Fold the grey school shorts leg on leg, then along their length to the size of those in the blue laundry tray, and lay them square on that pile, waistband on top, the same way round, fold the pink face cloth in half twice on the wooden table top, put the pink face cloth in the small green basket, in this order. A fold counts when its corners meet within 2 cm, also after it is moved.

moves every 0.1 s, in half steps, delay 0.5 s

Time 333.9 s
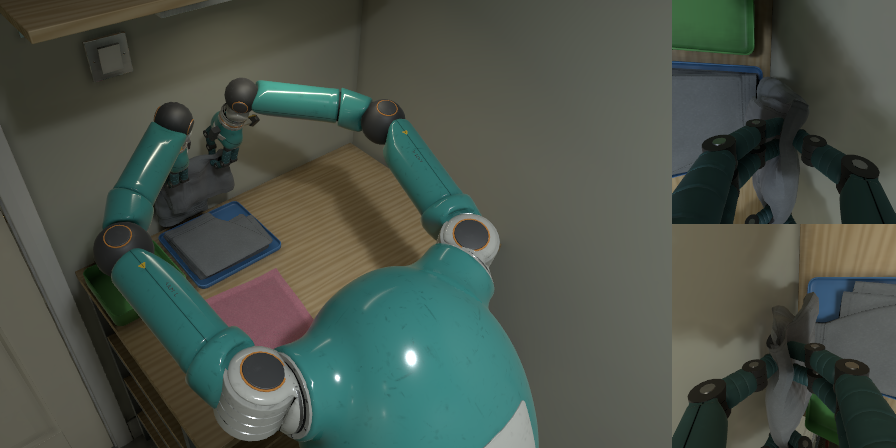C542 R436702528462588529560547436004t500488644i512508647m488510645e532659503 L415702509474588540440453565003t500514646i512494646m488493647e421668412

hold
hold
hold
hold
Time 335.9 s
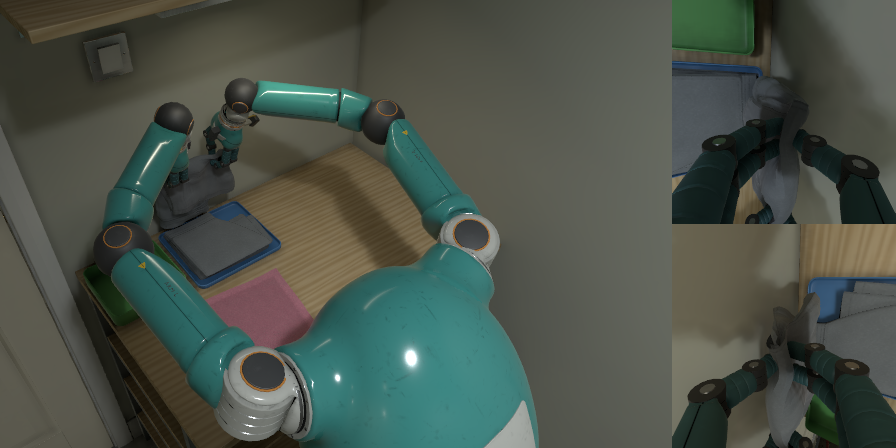C542 R436703528462588529560547436004t500488644i512508647m488510645e532660503 L415702509474588540440453565003t500514646i512494646m488493647e421668412

hold
hold
hold
hold
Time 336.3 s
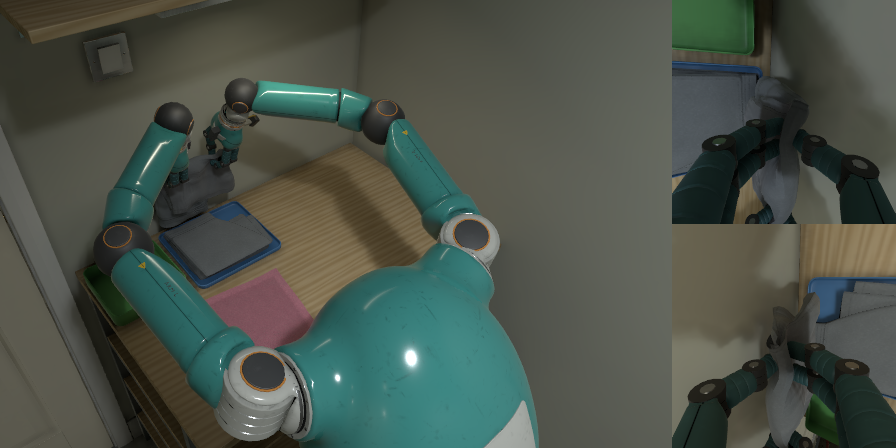C542 R436703528462588529560547436004t500488644i512508647m488510645e532660503 L415702509474588540440453565003t500514646i512494646m488493647e421668412

hold
hold
hold
hold
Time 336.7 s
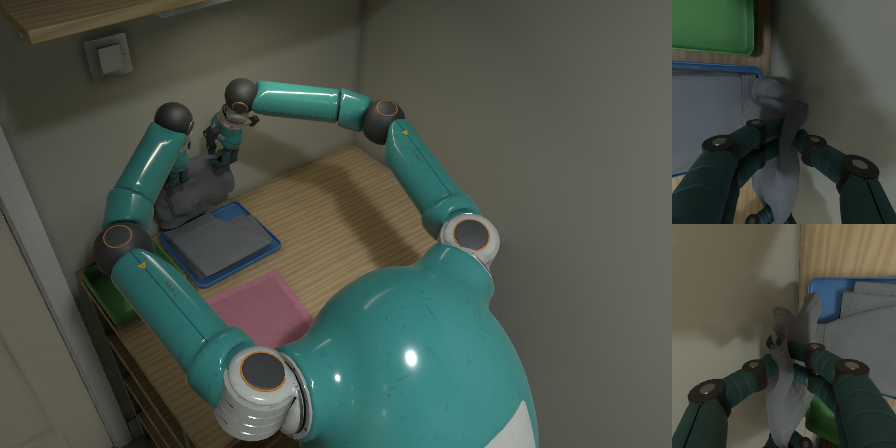C542 R436703528462588529560547436004t500488644i512508647m488510645e532660503 L415702509474588540440453565003t500514646i512494646m488493647e421668412

hold
R499500503 L497500502
R498502504 L495502506
R495506506 L495506506
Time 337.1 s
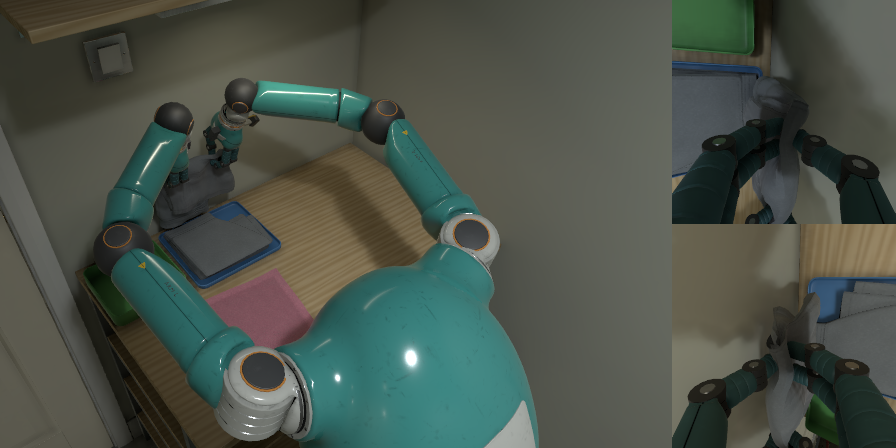C542 R436703528462588529560547436004t500488644i512508647m488510645e532660503 L415702509474588540440453565003t500514646i512494646m488493647e421668412

R494508509 L495508506
R496508508e494502499 L492508506
R496510505e497498499 L493510505
R498510504 L497510502
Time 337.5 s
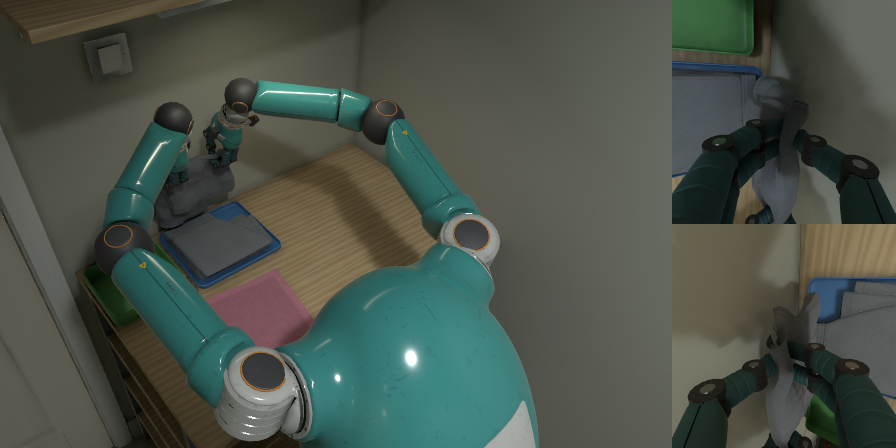C542 R436703528462588529560547436004t500488644i512508647m488510645e532660503 L414702509475588540440453565003t500514646i512494646m488493647e422668413

R498510504 L497510502
R499510503 L497510502
R501510502 L498510501
R503508498 L502508496
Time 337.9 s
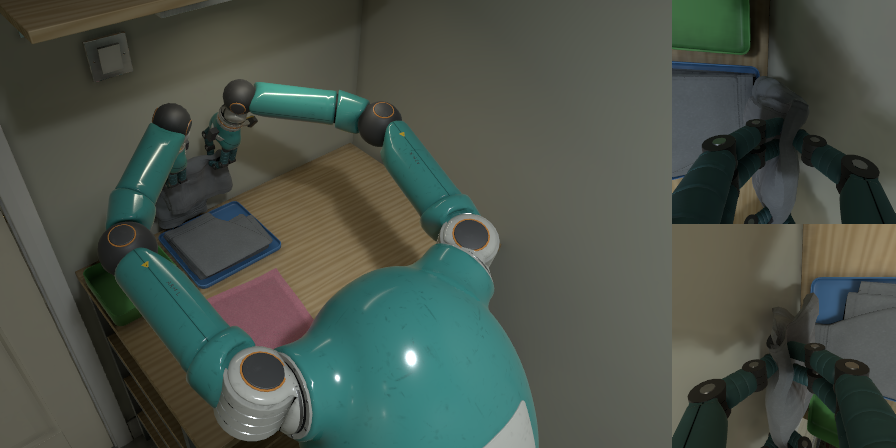C542 R434705530462588528560547435004t500488644i512508647m488510645e530661503 L413704511475588540440453565003t500514646i512494646m488493647e422669414

R507508495 L505508494
R507510493 L506510491
R509512492 L508512490
R510512490 L509512489
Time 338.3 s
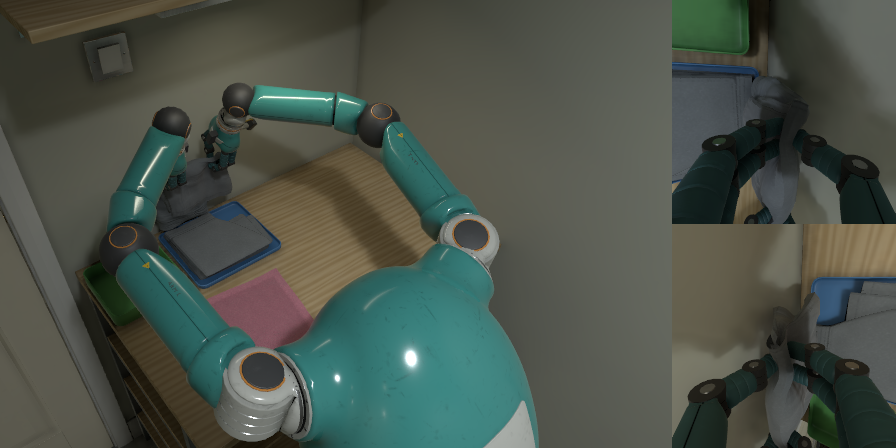C542 R434707530462588529560547436004t500488644i512508647m488510645e530661503 L412706511474588540440453565003t500514646i512494646m488493647e422670414

R510510490 L509512489
R511512488 L511512488
R511514488 L510512486
R509514489 L508514487
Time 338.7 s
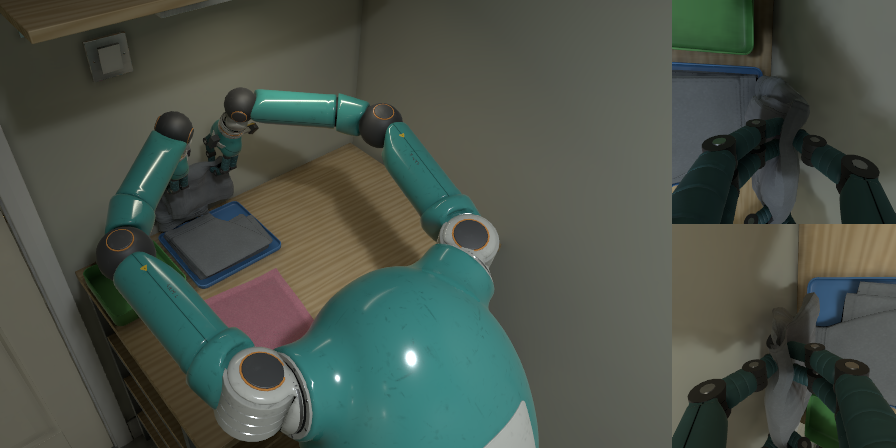C542 R435709529462588529560547436004t500488644i512508647m488510645e532662504 L414709510474588540440453565003t500514646i512494646m488493647e420672413

R510512490 L509514489
R510512490 L510512490
R510512490 L509510492
R509510492 L506510491
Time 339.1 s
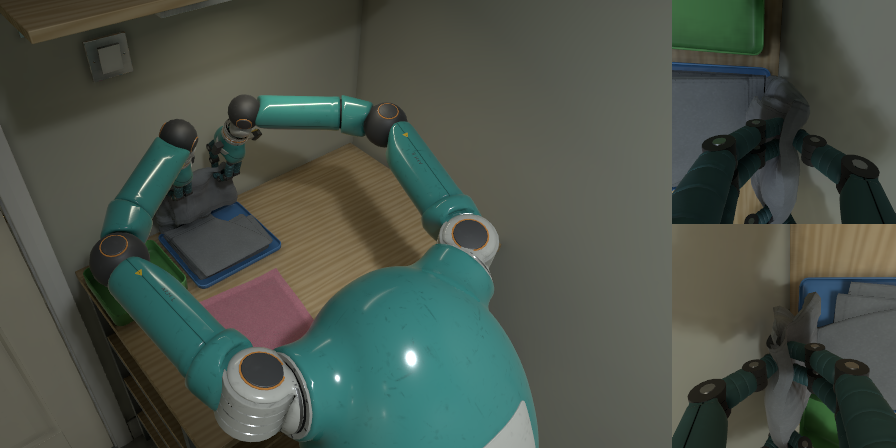C542 R437712526462588529560547436004t500488644i512508647m488510645e534662505 L416711507474588540440453565003t500514646i512494646m488493647e418673410

R505508494 L504510492
R503504498
R502502499
hold
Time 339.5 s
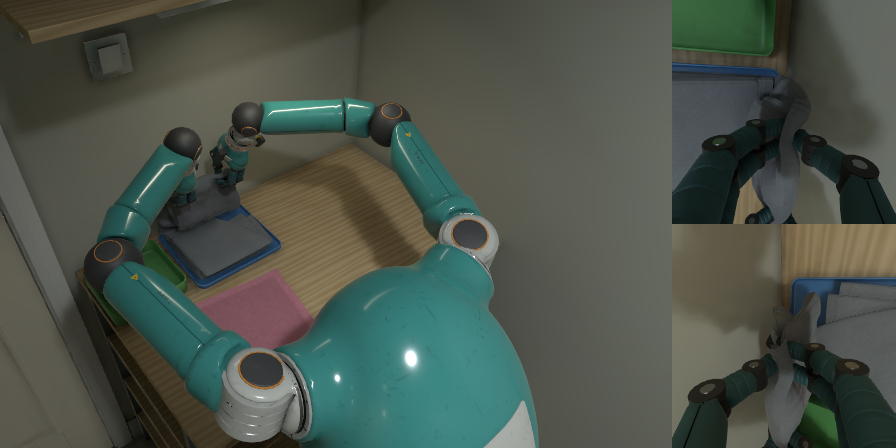C542 R439715524462588529560547436004t500488644i512508647m488510645e536663506 L418714505474588540440453565003t500514646i512494646m488493647e417674409

hold
hold
hold
hold
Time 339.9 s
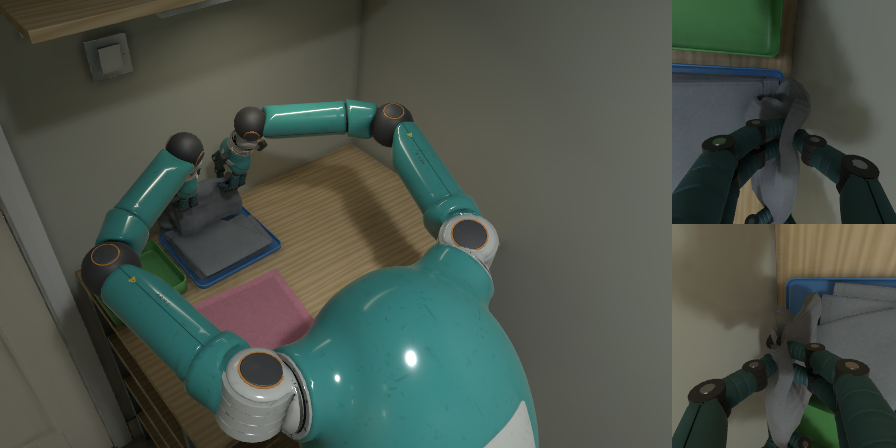C542 R440716523462588529560547436004t500488644i512508647m488510645e537663507 L419716504474588540440453565003t500514646i512494646m488493647e416675408

hold
hold
hold
hold
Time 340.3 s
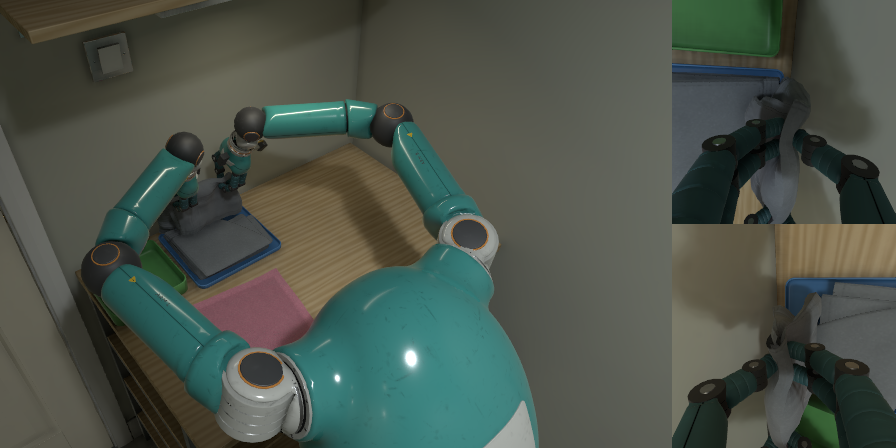C542 R440716523462588529560547436004t500488644i512508647m488510645e537663507 L419716504474588540440453565003t500514646i512494646m488493647e416675408

hold
hold
R502496499 L502496499
R503492498 L502494496
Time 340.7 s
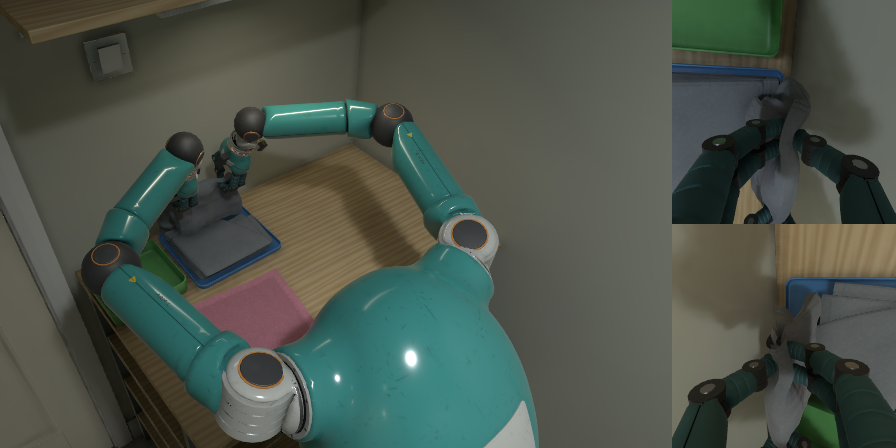C542 R440716523462588529560547436004t500488644i512508647m488510645e537663507 L419716504474588540440453565003t500514646i512494646m488493647e416675408

R505490497 L504490495
R507490495 L505490494
R507490495 L505490494
R505490494 L505492494
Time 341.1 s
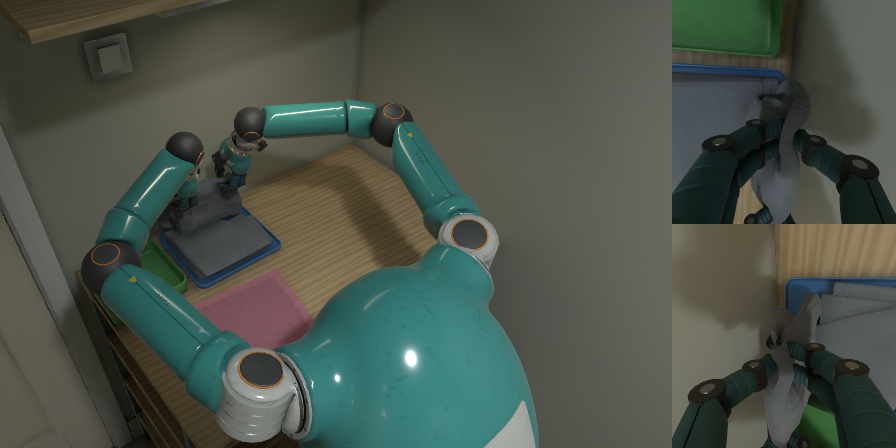C542 R440716523462588529560547436004t500488644i512508647m488510645e537663507 L419715504474588540440453565003t500514646i512494646m488493647e416675408

R507492493 L506492491
R509496492 L508494490
R509498492 L508496490
R509498492 L506498491
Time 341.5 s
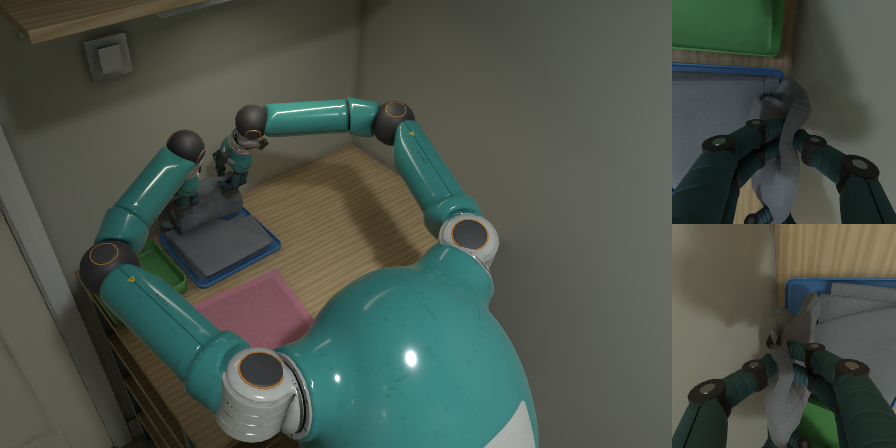C542 R441714522462588529560547436004t500488644i512508647m488510645e538662507 L420713503474588540440453565003t500514646i512494646m488493647e416674407

R507498493e507492500 L507500493
R505498494e506492498 L505500494
Re504496499 L502500496
R502502499
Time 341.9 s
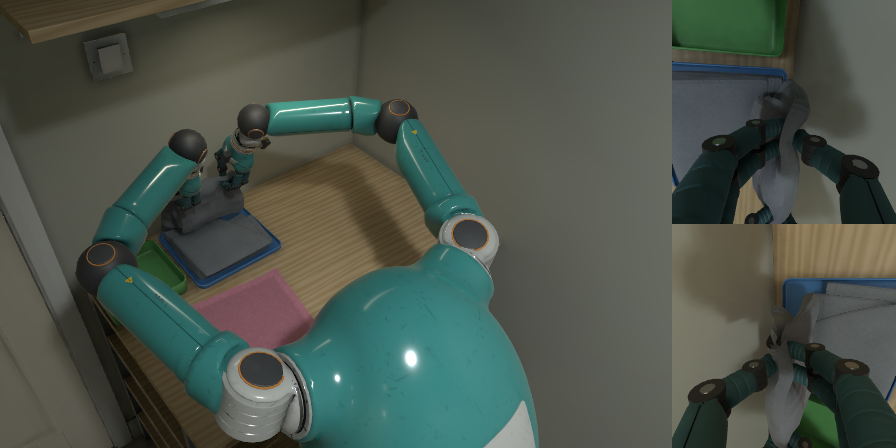C542 R443713520462588529560547436004t500488644i512508647m488510645e540661507 L421712501474588540440453565003t500514646i512494646m488493647e415673407

hold
hold
hold
hold
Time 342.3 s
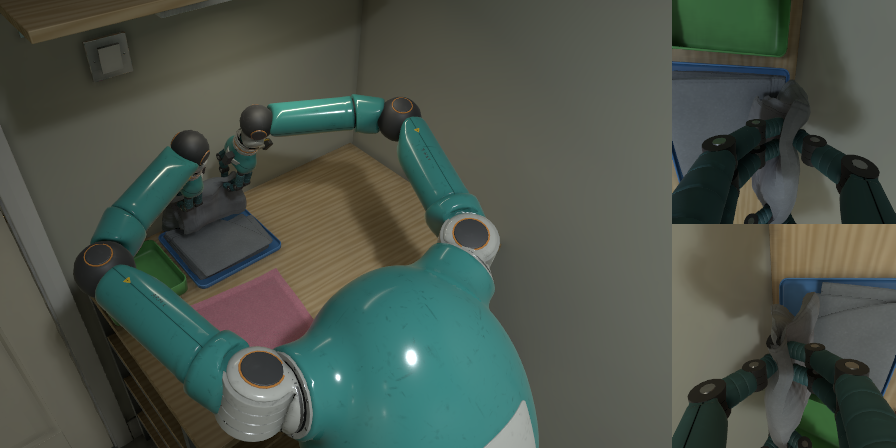C542 R444713519462588529560547436004t500488644i512508647m488510645e541660507 L423712500474588540440453565003t500514646i512494646m488493647e414673405

hold
hold
hold
hold
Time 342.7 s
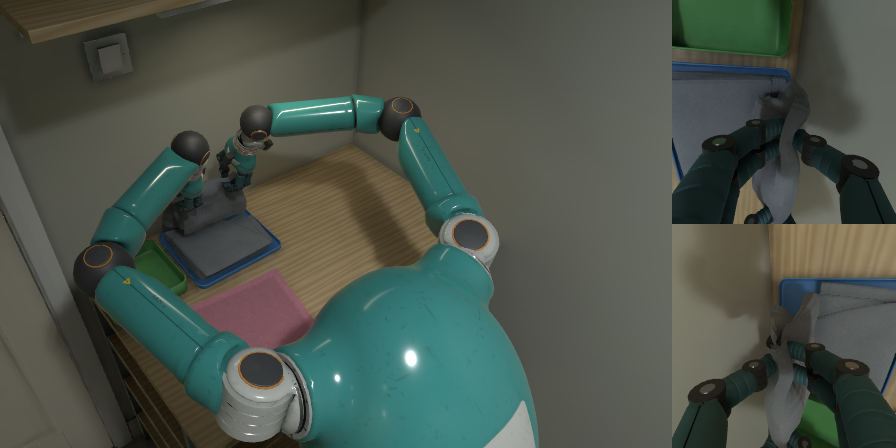C542 R444712519462588529560547436004t500488644i512508647m488510645e541660507 L423712500474588540440453565003t500514646i512494646m488493647e414673405

hold
hold
hold
hold
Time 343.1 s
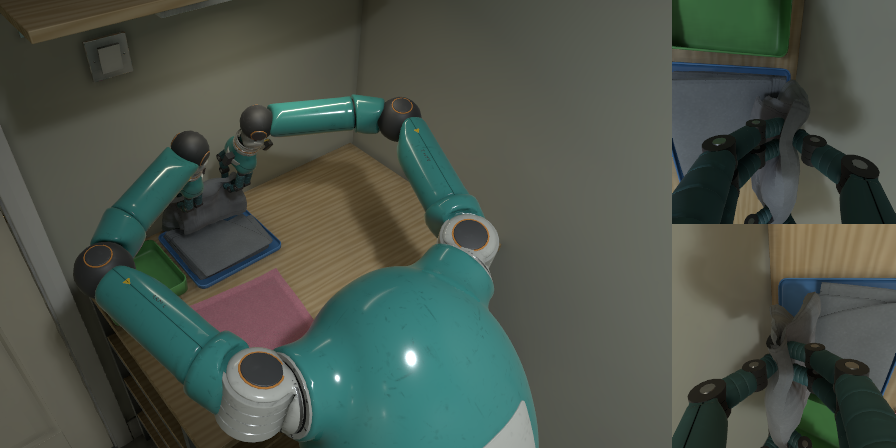C542 R444713519462588529560547436004t500488644i512508647m488510645e541660507 L423712500474588540440453565003t500514646i512494646m488493647e414673405

hold
hold
hold
hold
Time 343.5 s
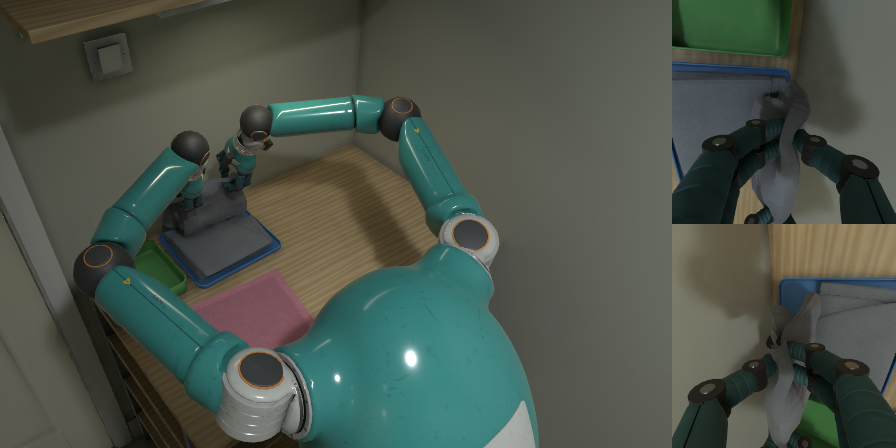C542 R444713519462588529560547436004t500488644i512508647m488510645e541660507 L423712500474588540440453565003t500514646i512494646m488493647e414673405

R498498504 L497498502
R496498508 L495496506
R492496510 L491496508
R491496511 L488496511
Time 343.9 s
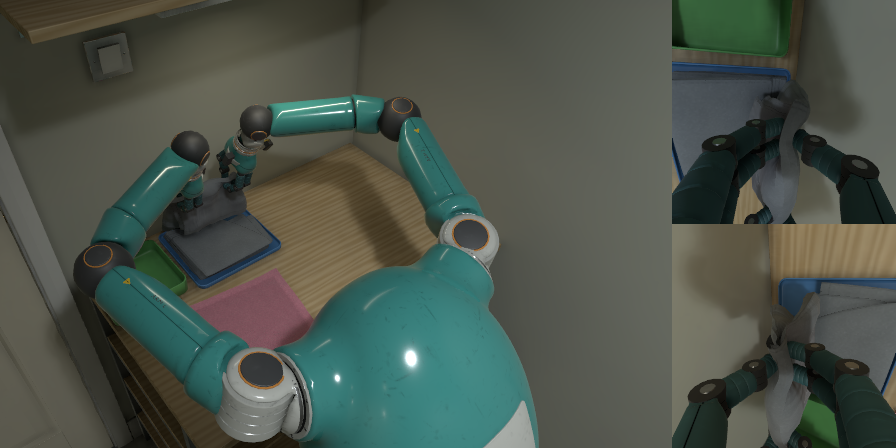C542 R444713519462588529560547436004t500488644i512508647m488510645e541660507 L423712500474588540440453565003t500514646i512494646m488493647e414673405

R489494512 L489494512
R487494514 L487492514
R489492515 L486492515
R489492515 L486492515
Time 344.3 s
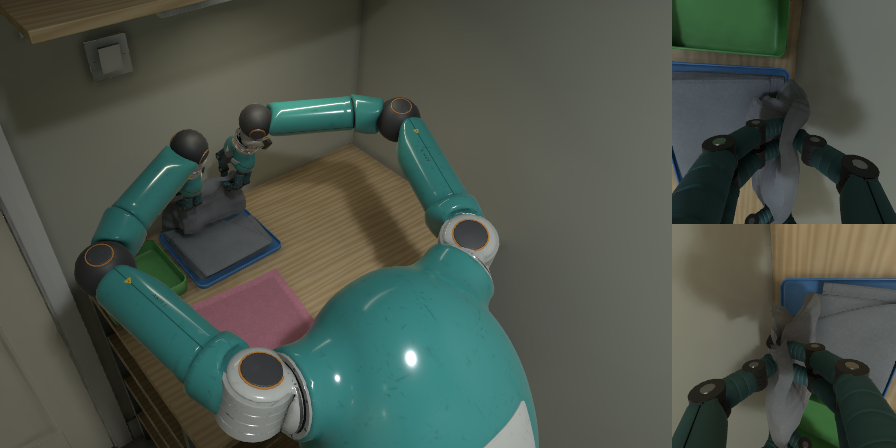C542 R443712520462588529560547436004t500488644i512508647m488510645e540660507 L422712501474588540440453565003t500514646i512494646m488493647e415673406

R487490516 L486492515
R487490516 L486490515
R487488514 L486488515
R489486512 L486486512
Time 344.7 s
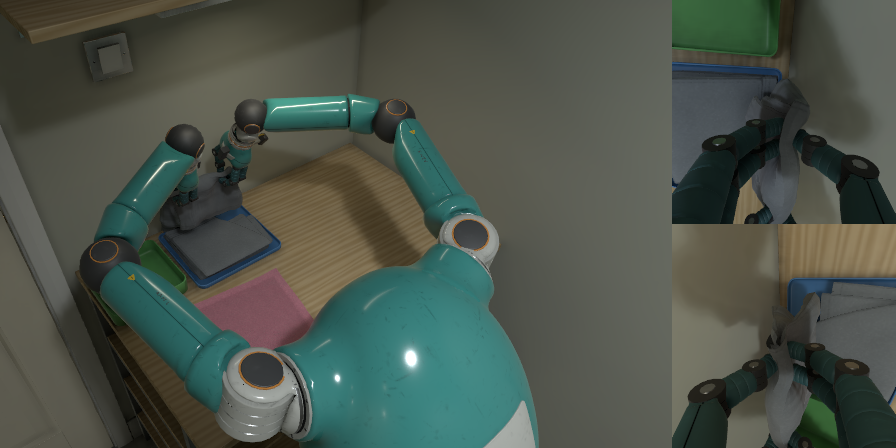C542 R441711523462588529560547436004t500488644i512508647m488510645e538661506 L419710503474588540440453565003t500514646i512494646m488493647e416672408

R491484511 L490484510
R494484509 L493484507
R496484505 L495484503
R498484504 L497484502
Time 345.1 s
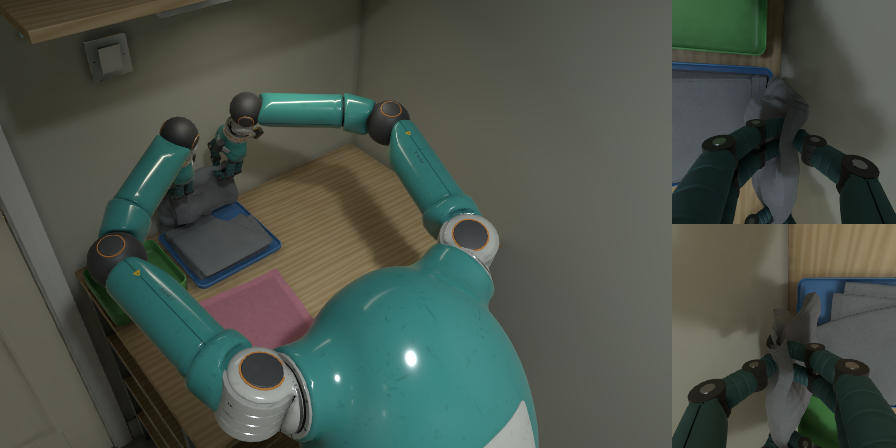C542 R437709526462588528560547435004t500488644i512508647m488510645e534661505 L416708507475588540440453565003t500514646i512494646m488493647e419671411

R498484504 L498484501
R499488503 L498488501
R501494502 L498492501
hold
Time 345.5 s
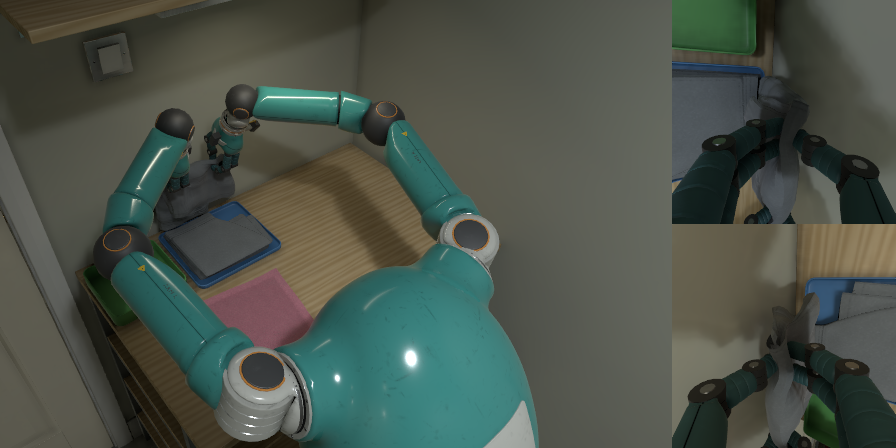C542 R436706528462588529560547436004t500488644i512508647m488510645e532661504 L414705509475588540440453565003t500514646i512494646m488493647e420670412

hold
hold
hold
hold
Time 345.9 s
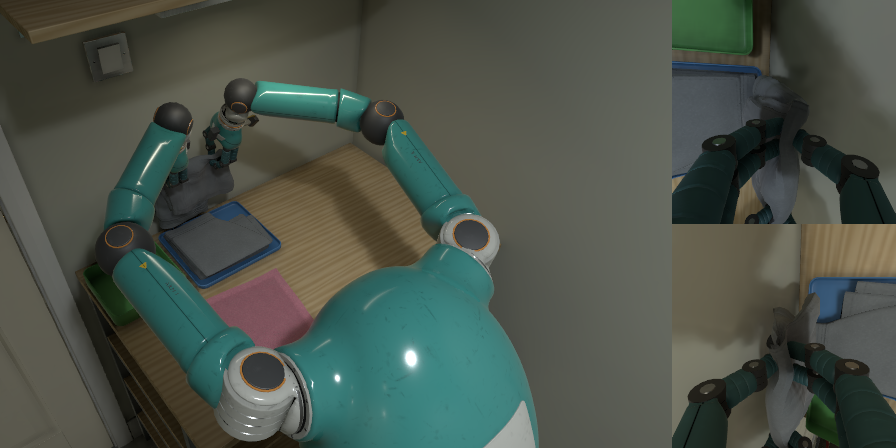C542 R435703528462588529560547436004t500488644i512508647m488510645e531660503 L414702509475588540440453565003t500514646i512494646m488493647e421668413

hold
hold
hold
hold
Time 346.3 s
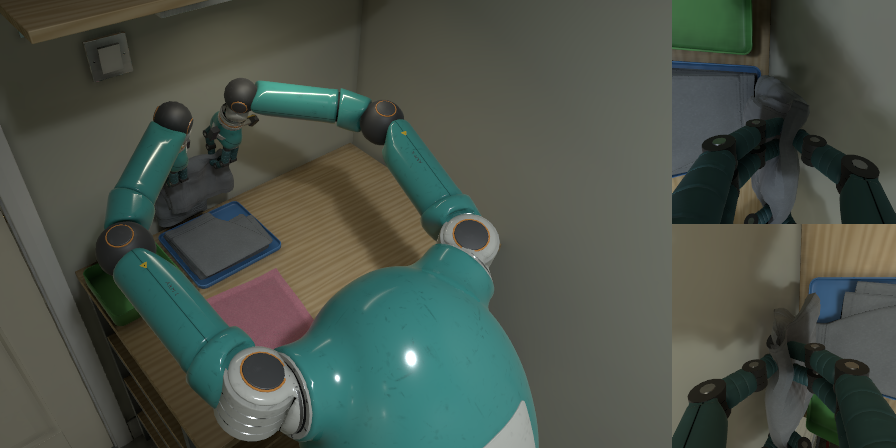C542 R435703529462588529560547436004t500488644i512508647m488510645e531660503 L414702509474588540440453565003t500514646i512494646m488493647e422668413

hold
hold
hold
hold
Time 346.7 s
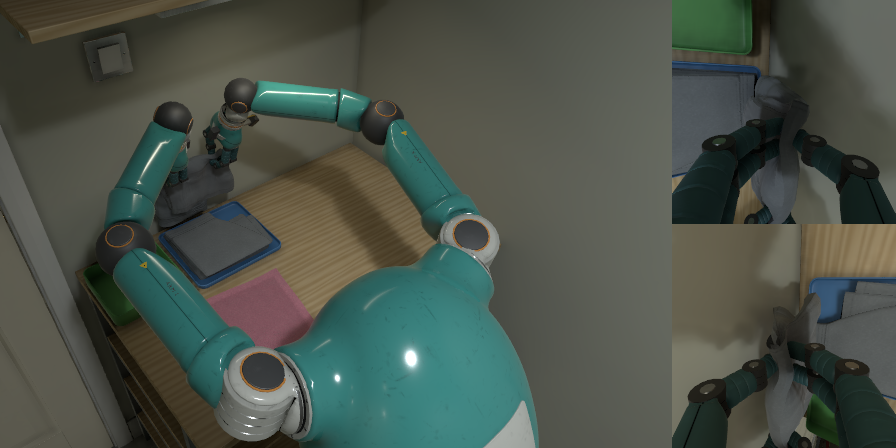C542 R435703529462588529560547436004t500488644i512508647m488510645e532660503 L414702509474588540440453565003t500514646i512494646m488493647e422668413

hold
hold
hold
hold
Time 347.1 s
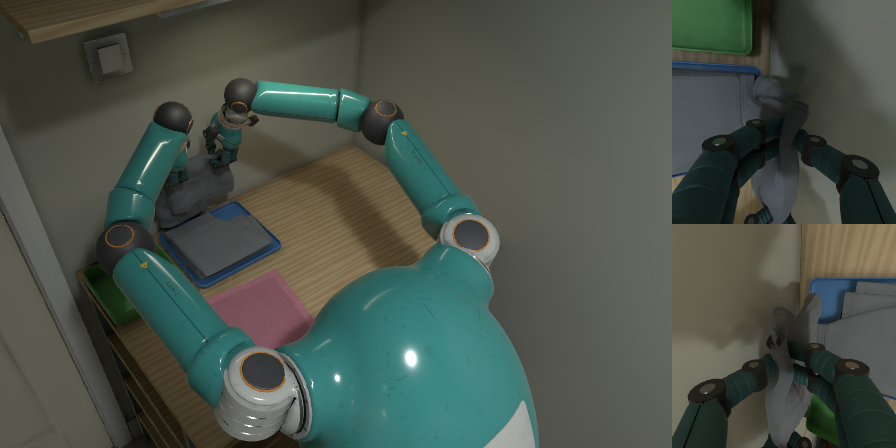C542 R435703529462588529560547436004t500488644i512508647m488510645e532660503 L414702509474588540440453565003t500514646i512494646m488493647e422668413

hold
hold
hold
hold
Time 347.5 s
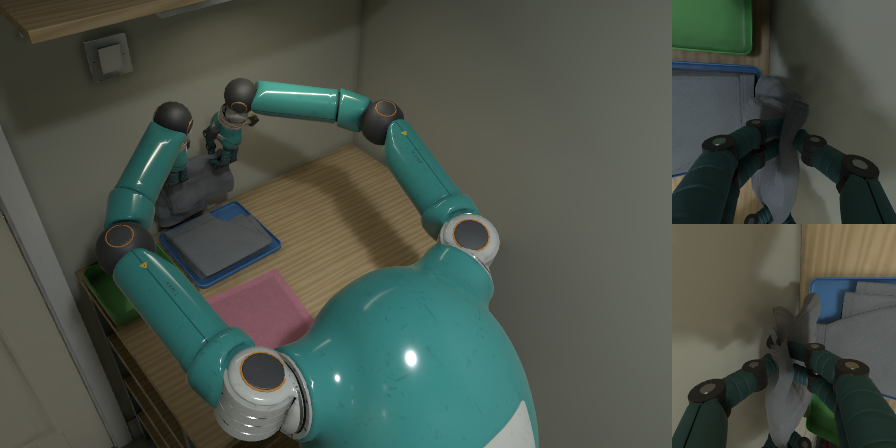C542 R435703529462588529560547436004t500488644i512508647m488510645e532660503 L414702509474588540440453565003t500514646i512494646m488493647e422668413

hold
hold
hold
hold
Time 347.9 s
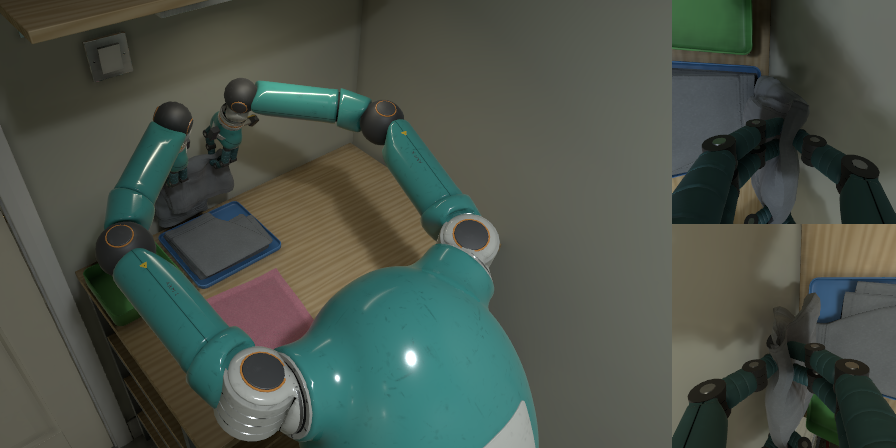C542 R435703529462588529560547436004t500488644i512508647m488510645e532660503 L414702509474588540440453565003t500514646i512494646m488493647e422668413

hold
hold
hold
hold
hold
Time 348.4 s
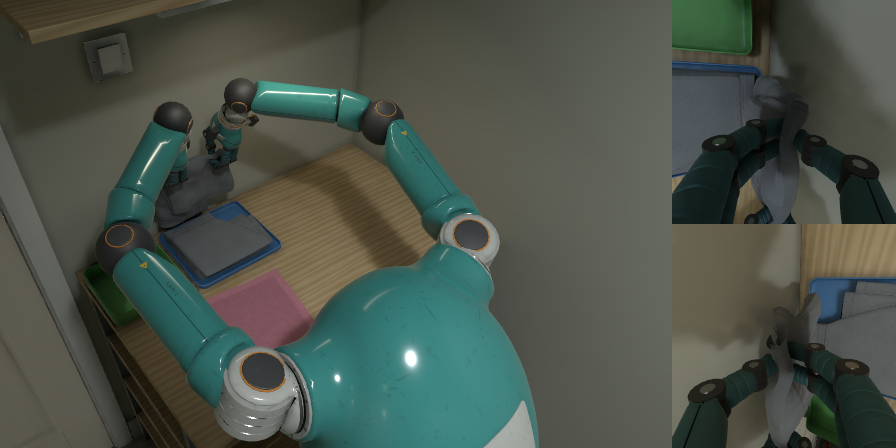C542 R435703529462588529560547436004t500488644i512508647m488510645e532660503 L414702509474588540440453565003t500514646i512494646m488493647e422668413

hold
hold
hold
hold
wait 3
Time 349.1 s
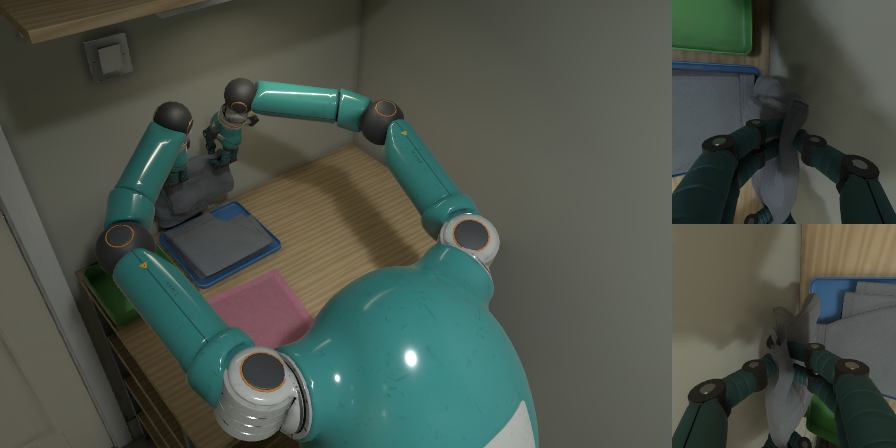C542 R435703529462588529560547436004t500488644i512508647m488510645e532660503 L414702509474588540440453565003t500514646i512494646m488493647e422668413

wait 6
R502502499 L501504497
R502506499 L501506497
R503508498 L501508497
R503508498 L502508496
R503510498e507498503 L502508496
R505510497e506498501 L502510496
R505510497e507500503 L504510495
R504514495 L504514495
